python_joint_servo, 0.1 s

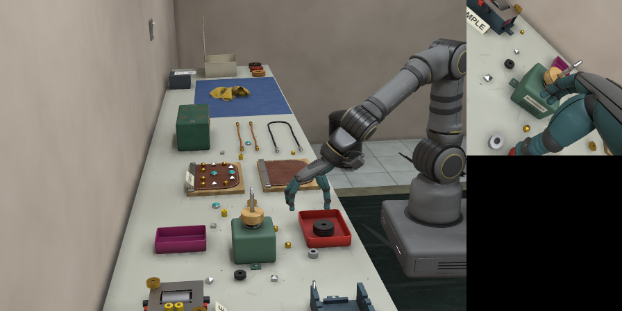R joints -19 -5 17 120 -33 38 62, 412 199 136, 0 4 -100, 100 -6 0, 66, tips 13 0 105, 20 79 105, 5 79 105. Torso joints 458. Base. Camera 529 1331 691, 4 -93 -35, -100 -3 -4
arm.servo_j([-0.338, -0.093, 0.294, 2.099, -0.569, 0.669, 1.076])
arm.gripper.move(0.066)
arm.move_thumb(0.013, 0.000, 0.105)
arm.move_index(0.020, 0.079, 0.105)
arm.move_middle(0.005, 0.079, 0.105)
torso.move(0.458)
base.move(0.000, 0.000, 0.000)

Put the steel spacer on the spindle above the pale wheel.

arm.servo_j([-0.342, 0.009, 0.347, 2.201, -0.829, 0.588, 1.372])
